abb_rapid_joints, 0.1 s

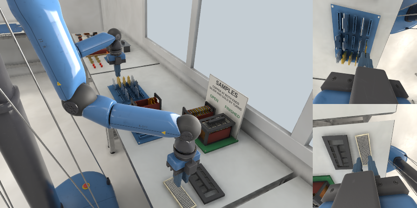R joints 36 6 82 0 -88 47, 396 -446 882, 0 0 -100, -99 -12 0, 20. L joints 16 -4 106 0 -101 -105, 396 304 946, 0 0 -100, -100 -1 0, 2. Torso joints 845. Base. Camera 122 -825 1478, 36 76 -54, 91 -41 2
T_ROB_R: MoveAbsJ [36.2,6.0,82.1,0.0,-88.0,47.2], vmax, fine, tool0;
T_ROB_R: g_MoveTo 20.3;
T_ROB_L: MoveAbsJ [15.6,-4.5,105.7,0.0,-101.1,-104.9], vmax, fine, tool0;
T_ROB_L: g_MoveTo 1.5;
Set_torso [845.0];
Set_base [0.0,0.0,0.0];

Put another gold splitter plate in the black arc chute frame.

T_ROB_R: MoveAbsJ [36.2,6.1,81.9,0.0,-88.0,47.2], vmax, fine, tool0;
T_ROB_L: MoveAbsJ [8.7,-2.4,107.9,0.0,-105.6,-98.0], vmax, fine, tool0;
T_ROB_L: g_MoveTo 0.0;
Set_base [-0.1,-0.1,0.0];
